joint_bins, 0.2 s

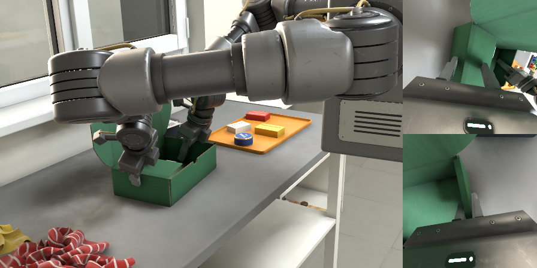R joints 92 20 -124 95 -50 -24 -17, 603 -175 23, 42 0 -91, 0 -100 0, 9. L joints 86 29 -109 100 -31 -14 -21, 586 60 77, 34 -53 -78, -1 -83 56, 55. Torso joints 784. Base. Camera -43 932 547, 44 -83 -34, -89 -45 -4

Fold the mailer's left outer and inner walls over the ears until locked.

128 128 128 128 128 128 128 0 137 110 123 123 101 120 142 127 128 128 128 128
